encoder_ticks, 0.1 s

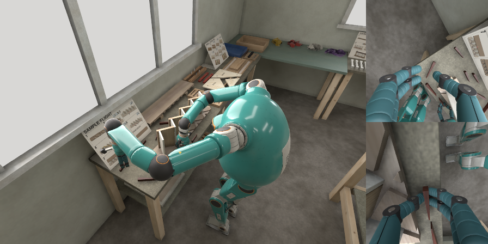R joints 78 16 -77 93 63 -80 -84, 357 103 20, 2 12 -99, -100 7 -1, 4, tips 0 -12 144, 12 9 146, -12 9 146. L joints 77 91 -59 88 -81 92 -20, 466 474 251, -1 1 -100, 80 -60 -1, 22, tips 0 20 145, 12 -19 146, -12 -19 146. Torso joints 463. Base. Camera -123 866 1064, 40 -65 -65, -86 -52 -1
2935,2230,1177,3106,2770,1132,1091,4,0,-12,144,12,9,146,-12,9,146,2929,3085,1381,3048,1124,3100,1823,22,0,20,145,12,-19,146,-12,-19,146,463,0,0,2048

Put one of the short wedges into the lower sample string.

2935,2230,1177,3106,2770,1132,1091,0,0,11,132,12,-9,137,-12,-9,137,2929,3085,1381,3048,1124,3100,1823,22,0,20,145,12,-19,146,-12,-19,146,463,0,0,2048
